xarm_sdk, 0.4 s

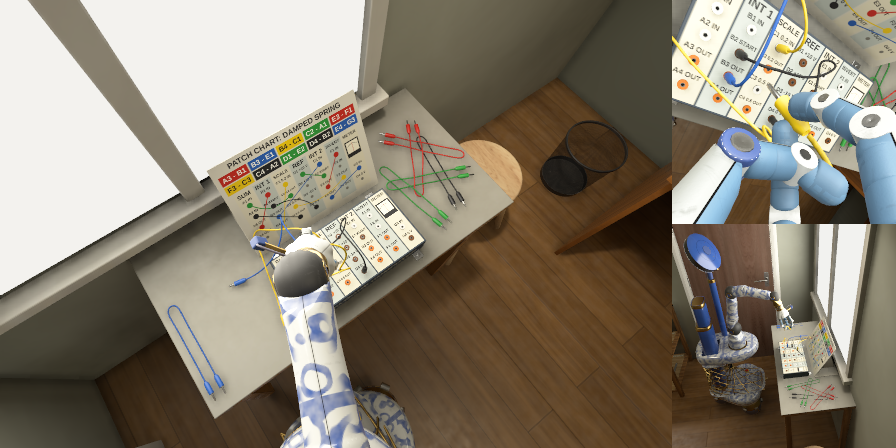R 482 -200 240, 34 -25 -91, 2 -96 28, 19, tips 0 28 102, 12 5 146, -9 6 145. Base. Camera 264 -94 995, 30 -22 -93, -58 -82 1
arm.set_servo_cartesian([482.0, -200.3, 240.2, 163.1, -18.7, 6.7])
arm.set_gripper_position(112)
arm.move_thumb(0.0, 28.2, 102.3)
arm.move_index(11.8, 5.3, 146.1)
arm.move_middle(-9.1, 5.9, 145.0)
base.move(0.0, 0.0, 0.0)

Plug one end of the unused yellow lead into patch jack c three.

arm.set_servo_cartesian([455.4, -253.8, 180.0, 143.0, -3.5, 20.1])
arm.set_gripper_position(93)
arm.move_thumb(0.0, 28.2, 102.0)
arm.move_index(-7.3, 3.7, 136.6)
arm.move_middle(9.3, 3.7, 135.3)
